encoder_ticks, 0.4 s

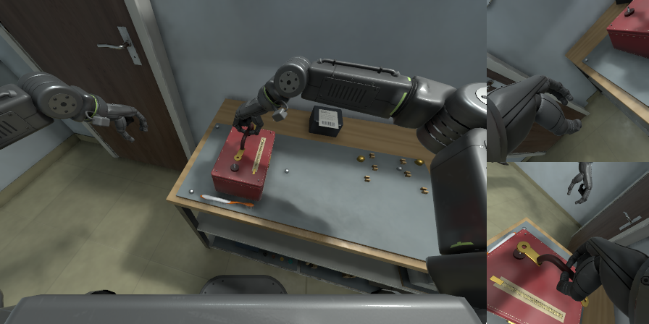R joints 96 33 -94 97 101 -53 -10, 516 -9 948, -1 0 -100, 31 95 -1, 3, tips 16 27 90, 15 47 92, 5 37 56, -8 34 50, -18 34 45. L joints 99 76 -97 109 83 -55 16, 521 321 944, 0 0 -100, -94 35 0, 36, tips 13 -15 104, 20 -63 106, 5 -63 105, -8 -34 55, -18 -32 50. Torso joints 644. Base. Head 0 52. Camera 129 2 1307, 61 0 -79, 0 -100 0
3137,2427,984,3153,3201,1447,1930,3,16,27,90,15,47,92,5,37,56,-8,34,50,-18,34,45,3173,2911,945,3291,2994,1424,2228,36,13,-15,104,20,-63,106,5,-63,105,-8,-34,55,-18,-32,50,644,0,0,2048,2048,2639

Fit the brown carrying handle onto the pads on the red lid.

3126,2393,981,3129,3205,1461,1901,0,16,30,89,16,44,90,5,37,56,-8,35,50,-18,34,45,3173,2912,945,3291,2995,1425,2228,36,13,-15,104,20,-63,106,5,-63,105,-8,-34,56,-17,-32,49,644,0,0,2048,2048,2639
